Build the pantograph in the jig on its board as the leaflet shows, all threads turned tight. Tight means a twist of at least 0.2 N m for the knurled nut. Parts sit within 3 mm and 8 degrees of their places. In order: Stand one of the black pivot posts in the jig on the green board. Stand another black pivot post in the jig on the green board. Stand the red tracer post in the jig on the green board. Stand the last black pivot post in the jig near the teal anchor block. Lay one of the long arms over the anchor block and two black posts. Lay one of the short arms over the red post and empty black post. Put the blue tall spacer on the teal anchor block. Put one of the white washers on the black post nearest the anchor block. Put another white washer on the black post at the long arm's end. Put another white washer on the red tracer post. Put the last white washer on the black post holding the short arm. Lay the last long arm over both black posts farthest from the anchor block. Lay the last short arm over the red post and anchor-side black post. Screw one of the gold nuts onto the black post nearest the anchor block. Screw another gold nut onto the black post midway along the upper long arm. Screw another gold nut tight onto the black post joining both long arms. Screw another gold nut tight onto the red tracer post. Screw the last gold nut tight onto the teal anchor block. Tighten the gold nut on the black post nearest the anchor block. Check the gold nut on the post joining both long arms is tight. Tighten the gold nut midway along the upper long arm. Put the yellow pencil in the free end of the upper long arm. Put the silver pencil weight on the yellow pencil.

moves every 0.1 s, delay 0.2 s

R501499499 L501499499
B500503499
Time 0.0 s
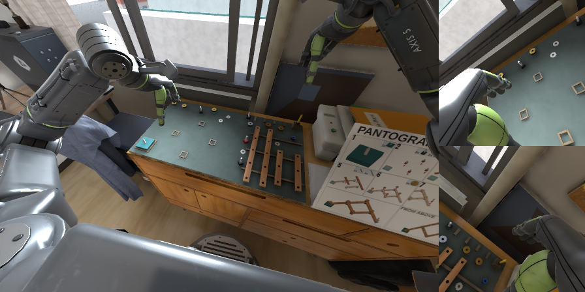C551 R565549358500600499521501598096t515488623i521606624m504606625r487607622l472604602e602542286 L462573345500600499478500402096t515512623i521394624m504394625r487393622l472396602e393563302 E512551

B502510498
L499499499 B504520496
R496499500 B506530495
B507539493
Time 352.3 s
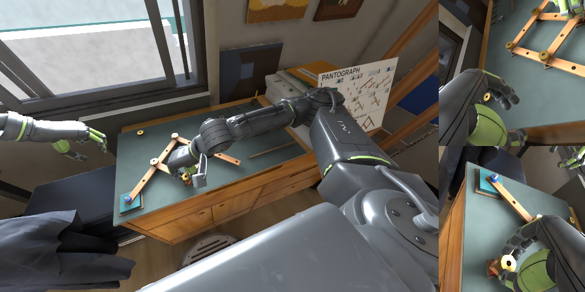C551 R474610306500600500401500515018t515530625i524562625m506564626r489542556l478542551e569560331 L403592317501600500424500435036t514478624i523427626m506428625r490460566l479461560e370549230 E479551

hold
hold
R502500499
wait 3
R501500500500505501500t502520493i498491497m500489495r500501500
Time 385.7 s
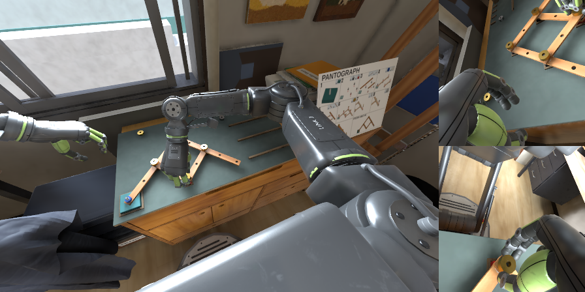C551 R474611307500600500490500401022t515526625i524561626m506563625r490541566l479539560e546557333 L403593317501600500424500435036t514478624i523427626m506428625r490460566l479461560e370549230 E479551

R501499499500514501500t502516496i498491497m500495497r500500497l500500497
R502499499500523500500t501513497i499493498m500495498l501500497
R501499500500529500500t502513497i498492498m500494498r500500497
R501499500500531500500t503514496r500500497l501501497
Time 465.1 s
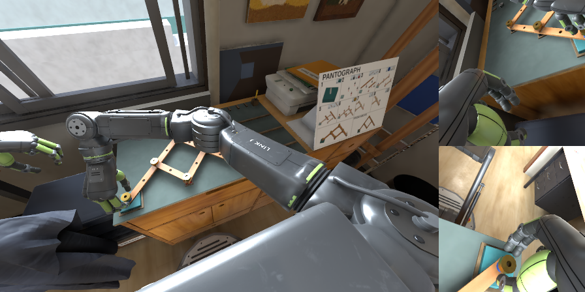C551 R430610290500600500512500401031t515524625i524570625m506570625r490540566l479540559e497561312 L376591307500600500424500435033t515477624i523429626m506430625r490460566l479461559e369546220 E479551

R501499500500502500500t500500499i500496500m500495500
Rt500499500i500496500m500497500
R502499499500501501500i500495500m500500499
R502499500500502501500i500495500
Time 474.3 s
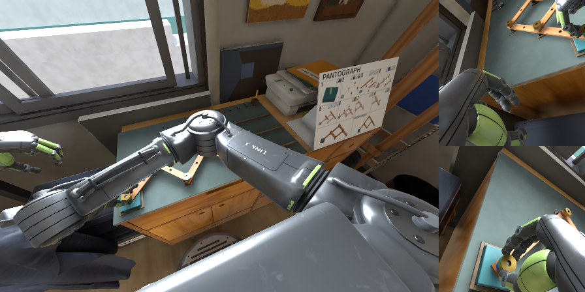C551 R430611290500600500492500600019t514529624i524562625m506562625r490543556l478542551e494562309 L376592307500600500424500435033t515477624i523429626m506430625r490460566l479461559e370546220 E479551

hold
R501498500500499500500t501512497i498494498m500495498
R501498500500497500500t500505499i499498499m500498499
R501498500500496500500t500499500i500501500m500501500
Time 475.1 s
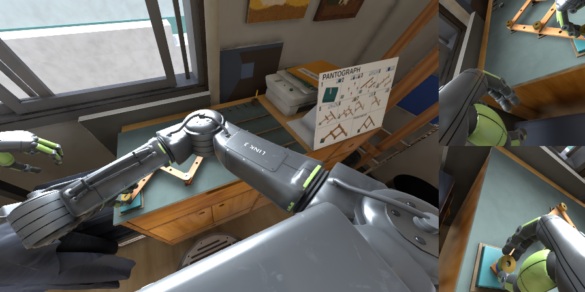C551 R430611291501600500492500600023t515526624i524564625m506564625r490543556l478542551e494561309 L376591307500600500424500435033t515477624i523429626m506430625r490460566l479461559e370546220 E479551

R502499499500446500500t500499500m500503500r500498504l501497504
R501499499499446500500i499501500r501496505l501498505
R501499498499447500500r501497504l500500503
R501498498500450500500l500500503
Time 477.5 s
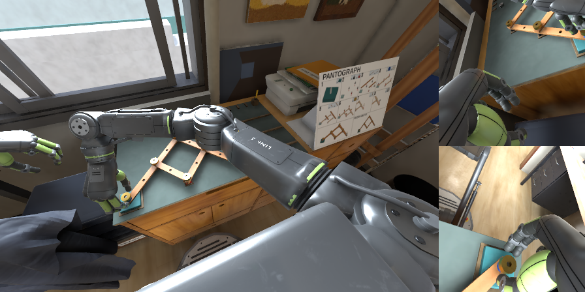C551 R430610290500600500507500400033t515523624i524570625m506571625r490540566l479539559e498561313 L376591307500600500424500435033t515477624i523429626m506430625r490460566l479461559e370546220 E479551

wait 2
Rt500505500i500496500m500495500
R501499499501501501500
Rt500505500i500496500m500495500
R502499500500501500500t500499500i500496500m500495500
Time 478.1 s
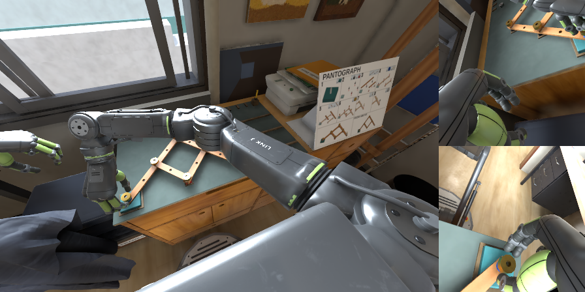C551 R430610290500600500507500400028t515525624i524568625m506568625r490540566l479539559e498561313 L376591307500600500424500435033t515477624i523429626m506430625r490460566l479461559e370546220 E479551

R502499500500502500500t500499500i500496500m500495500
Ri500496500m500495500
R502499499500501500500i500498500m500499500
R501499500500502500500t501507498i500498499m500497498r500501499
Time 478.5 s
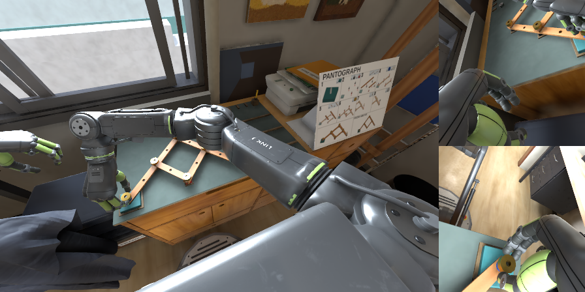C551 R430610290500600501505501400023t515526624i524564625m506563626r490540566l479539559e499561314 L376591307500600500424500435033t515477624i523429626m506430625r490460566l479461559e370546220 E479551

R501499500500507500500t501514496i499495498m500494496r500500497l500500498
R502499500500514500500t502519495i499492497m499491496l501500497
R502499499500523501500r500500497
R501498499500530501500i499492498r500500497l501501497
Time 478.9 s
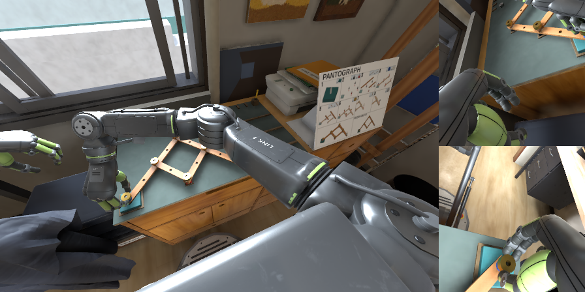C551 R430611290500600501497501400019t514528624i524563625m506562625r490540564l479539558e500562315 L376591307500600500424500435033t515477624i523429626m506430625r490460566l479461559e370546220 E479551

R501498499500532501500t503517495i498491498m500491497r500500497e525498517
R501499499499532500500r500500497l500500498
R501499499499533500500i498491497r500500497l500500498
R501499499500533500500
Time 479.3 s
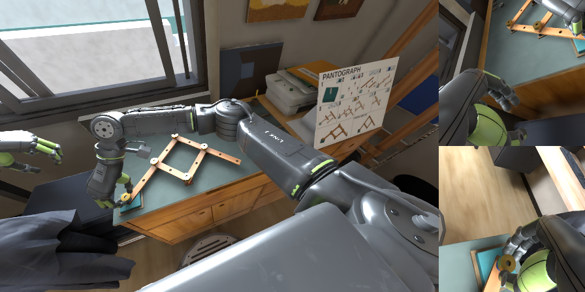C551 R430611290500600501455501411018t514529624i524563625m506561625r490540561l479540555e510563322 L376591307500600500424500435033t515477624i523429626m506430625r490460566l479461559e369547220 E479551

R501499499500532501500t503518495r500501498l500501498
R501499499500532501500e511480507
R501498499500533500500
R501499499499533500500r500501499l500501499
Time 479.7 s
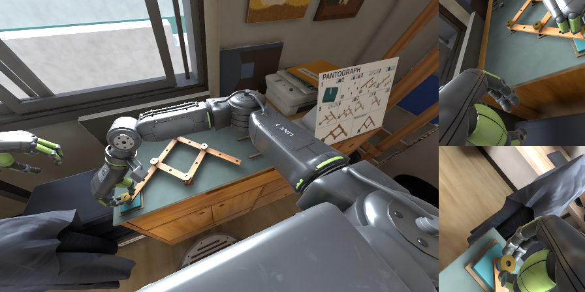C551 R429611290500600501418500442018t514529624i523562625m506561625r490540558l479540553e519559327 L376591306500600500424500435033t515477624i523429626m506430625r490460566l479461559e369546220 E479551

R501499499499533501500
R501498499500533500500
R501499499500533500500m500492496r499501499l500501499
R501499499500533500500
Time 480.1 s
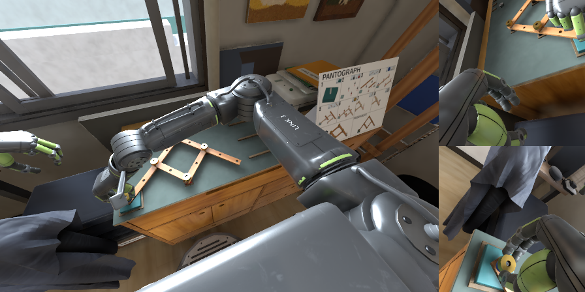C551 R430611290500600500401500488018t514529624i523562625m506561625r490541557l478541552e521551328 L376592306500600500424500435033t515477624i523429626m506430625r490460566l479461559e369547220 E479551

R501498499500534500500e484513492
R501498499500533501500r500501499e483529490 Le500503500
R501499500500533501500e479531486
R501499500499534500500
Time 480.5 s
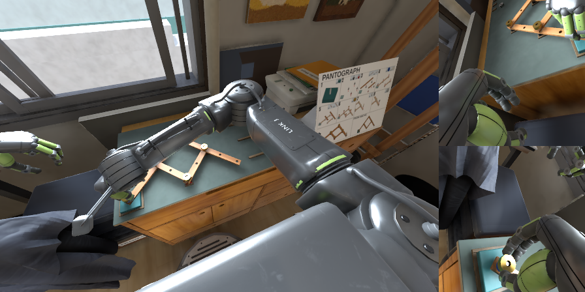C551 R430611290500600500407500536018t514529624i523562625m506561625r490542556l478542551e516553326 L376592307500600500424500435033t515477624i523429626m506430625r490460566l479461559e369547220 E479551

R501498500500534499500
R501498500500533499500
R501499500500534500500e474503480
R501499500500531500500e476498481
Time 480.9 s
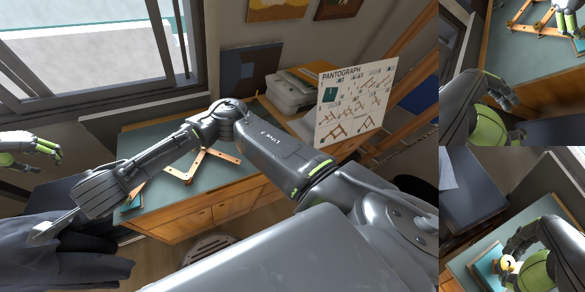C551 R430611290500600500435500576018t514529624i523562625m506561625r490543556l478542551e508561320 L376591307500600500424500435033t515477624i523429626m506430625r490460566l479461559e369547220 E479551

R501498500500520499500t505519494
hold
hold
R501498499500499500500t504514496i499494498m500494497
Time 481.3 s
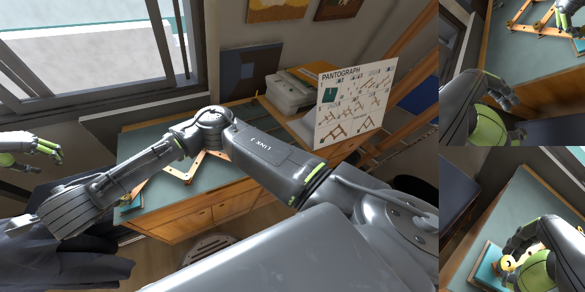C551 R430611290500600500465500594018t513529624i523562625m506561625r490543556l478542551e499562314 L376592307500600500424500435033t515477624i523429626m506430625r490460566l479461559e369547220 E479551

R501498499500498500500t501505499i500498499m500498499
R501498500500497500500t500499500i500501500m500501500
R500498500500493499500t499497500i500503500m500503500
R501498499500477499500t500495500i500505500m500505500
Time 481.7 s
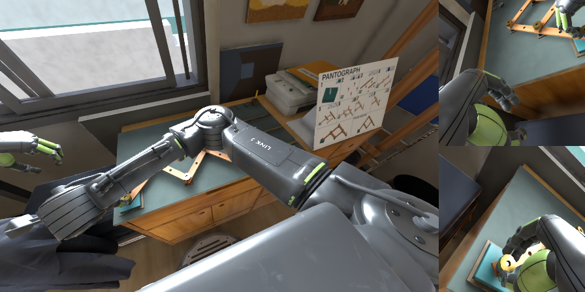C551 R430611290499600500464500593020t514528624i524563625m506562625r490543556l478542551e499562314 L376592307500600500424500435033t515477624i523429626m506430625r490460566l479461559e369547220 E479551

R501499499500460499500t501495500i500506500m500509500r500500503l500498503
R502499500500452499500t501497500r500499503l500499503e534504523
R503499500500450500500t501500500m500504500r500498507l501498506
R502499499500450500500r500499504l501499503
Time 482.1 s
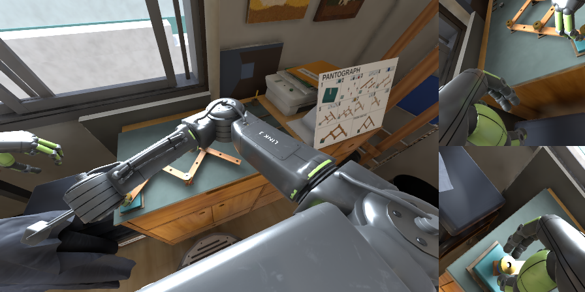C551 R429611290500600500428500570031t514523624i524568625m506569625r490542557l478541552e506561319 L376592307501600500424500435033t515477624i523429626m506430625r490460566l479461559e370547220 E479551

R501499499500451500500m500499500
R501499499500455500500r500500502l500500502
R501499500499458500500
R501499500499460500500r500500502
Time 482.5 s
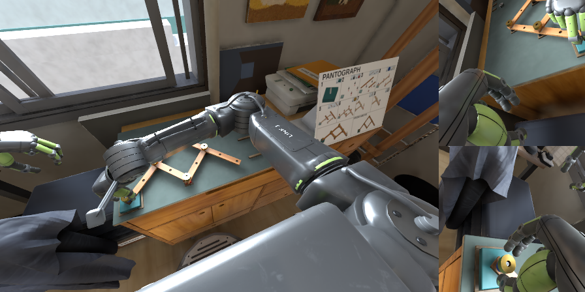C551 R430611290500600501400500504032t515523624i524570625m506571625r490541562l478540556e519561327 L376591307500600500424500435033t515477624i523429626m506430625r490460566l479461559e369547220 E479551

R502498500500460500500r500500502l500500502
R502499499500459500500
R501499499500457500500l501500501
R501499499500461500500r500499501e475505487
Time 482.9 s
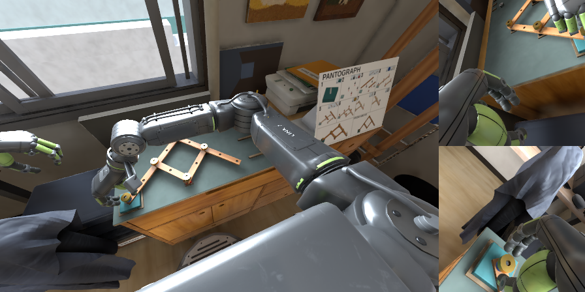C551 R430610290500600501416501446032t515523624i524570625m506570625r490541565l478540559e521561327 L376591307500600500424500435033t515477624i523429626m506430625r490460566l479461559e369547220 E479551

R502499499500477500500
R502499499500492500500l500499500
hold
hold
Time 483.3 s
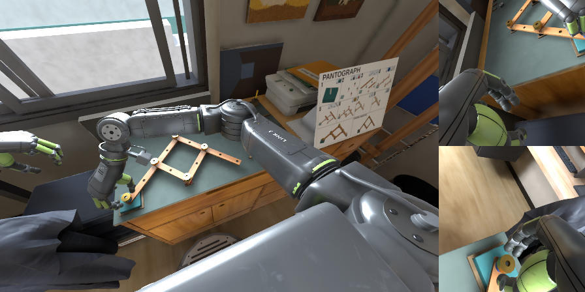C551 R430611290500600500447500415032t515523624i524570625m506570625r490540566l479540559e514564323 L376592307501600500424500435033t515477624i523429626m506430625r490460566l479461559e370547220 E479551

hold
R501500499500501501500t500502500i500499500m500498500
R500500499t500505500i500496500m500495500
R501500500500501500500
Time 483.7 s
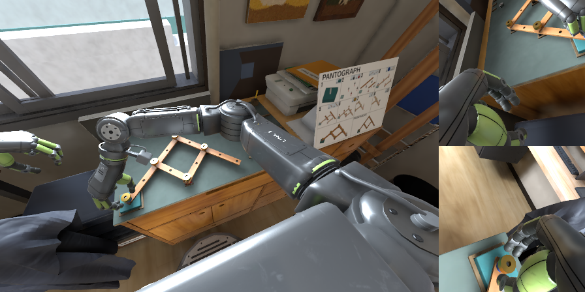C551 R430611290500600500447500415032t515523624i524570625m506570625r490540566l478539559e513564323 L376592307500600500424500435033t515477624i523429626m506430625r490460566l479461559e369547220 E479551

Rt500504500i500496500m500495500
Rt500499500i500496500m500495500
R501499499500501500500m500495500
Ri500496500m500495500
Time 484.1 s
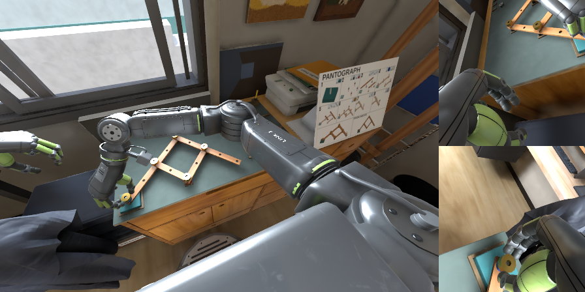C551 R430611290500600500446500416023t515527624i524565625m506565625r490540566l478539559e514565323 L376592307500600500424500435033t515477624i523429626m506430625r490460566l479461559e369547220 E479551

Ri500496500m500501500
R502499500501501500500i500496500
Rt501507498i500498499m500496498
Rt502518495i499493497m500490496r500501498l501501498
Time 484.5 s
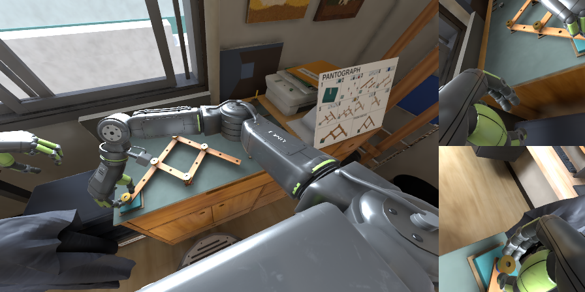C551 R430611290500600500445500416023t514525624i524562625m506562626r490540566l478539559e514565323 L376592307500600500424500435033t515477624i523429626m506430625r490460566l479461559e369547220 E479551

R501499500500501500500t502519495m499489496r500500497
Rt502520495i498491497m499489496r500500497l501501497
R501499499500502501500t502521494i498490497r500500497
R501499499500511501500r500500497l500500498
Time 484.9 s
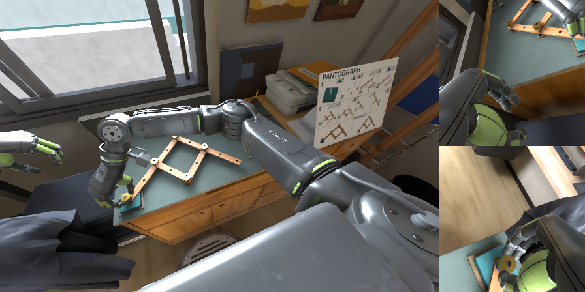C551 R430611290500600500444501417019t515528624i524561625m506561625r490540564l479540558e514564323 L376592307500600500424500435033t515477624i523429626m506430625r490460566l479461559e369547220 E479551

R501499500500522500500t502521493m500489495r500500497l500500498
R501499500500526500500t503522493r500500497l500500498e513489508
R501499500500527501500i498489496l500501498
R501499499500526501500t503523493m499488495r500501497l500501498
